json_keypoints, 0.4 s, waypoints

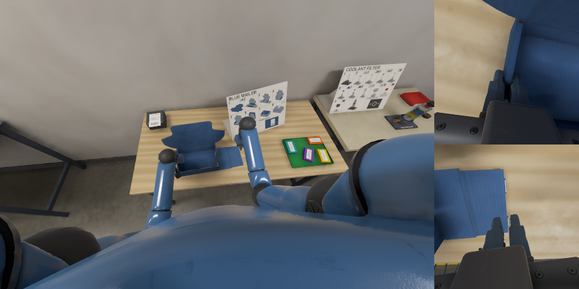R 480 -235 99, 0 -4 -100, 11 -99 4, 12. L 473 156 65, 32 0 -95, 0 -100 0, 12. Base. Head -10 60. Camera 94 -11 861, 49 -9 -87, -18 -98 0
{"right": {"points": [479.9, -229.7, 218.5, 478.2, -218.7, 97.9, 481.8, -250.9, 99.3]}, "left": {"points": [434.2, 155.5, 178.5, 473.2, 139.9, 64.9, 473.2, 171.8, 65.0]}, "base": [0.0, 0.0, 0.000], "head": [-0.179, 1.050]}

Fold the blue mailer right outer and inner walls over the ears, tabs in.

{"right": {"points": [484.5, -278.1, 163.7, 479.3, -249.1, 41.9, 489.1, -320.7, 45.9]}, "left": {"points": [434.4, 155.1, 174.3, 473.1, 145.5, 60.7, 473.2, 165.7, 60.8]}, "head": [-0.178, 1.050]}
